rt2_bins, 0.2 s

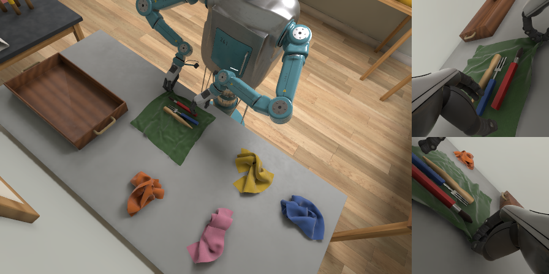R 341 -200 818, 17 0 -98, 98 0 17, 0, tips 16 43 122, 21 56 124, 5 57 123. L 369 21 865, 0 0 -100, -90 43 0, 52, tips 15 -13 125, 21 -80 125, 4 -80 125. Base. Camera 949 357 1792, -44 -20 -87, -60 79 12

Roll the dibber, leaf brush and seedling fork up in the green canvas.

0 128 128 128 128 128 128 254 128 128 128 128 128 128 128 128 128 124 146 127 128 127 103 118 128 128 128 128 128 128 128 128 128 128 128 128
